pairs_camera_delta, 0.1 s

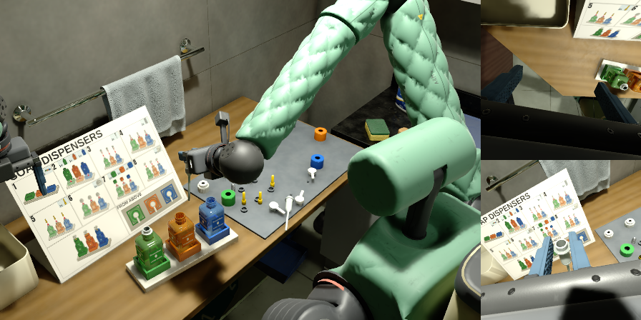R -117 -13 1135, -57 -8 82, 81 -22 54, 25. L -452 80 977, 1 81 59, 80 -36 48, 110. Camera 1776, -1 -81 -59

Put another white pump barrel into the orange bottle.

R: position x=-25 y=+22 z=-22 rotation rx=+9.3 ry=-0.5 rz=-2.7 grip=-5 | L: position x=+0 y=+0 z=+0 rotation rx=+0.0 ry=-0.1 rz=+0.0
